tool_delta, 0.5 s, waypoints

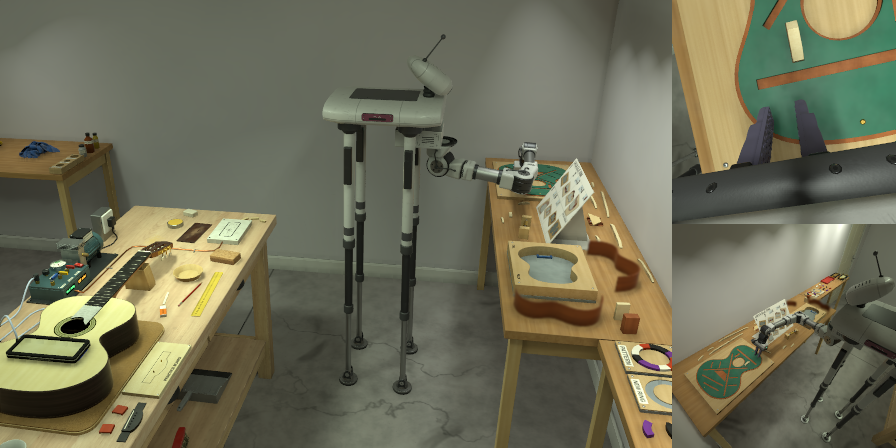R 935 1179 2993, 8 90 43, 99 0 -17, 24. Base. Camera 1256, 0 43 90, 100 1 0

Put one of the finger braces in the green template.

R324441420504498494500 B500500500
